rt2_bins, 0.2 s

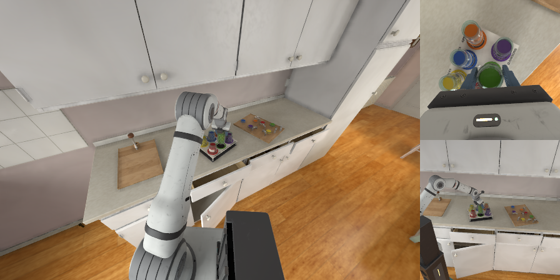R -113 -689 152, -10 -40 -91, -97 24 0, 56. Base. Head -87 41. Camera -72 66 742, 4 -75 -66, -100 -5 0

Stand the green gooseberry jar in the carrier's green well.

0 128 128 105 128 128 128 146 128 128 128 128 128
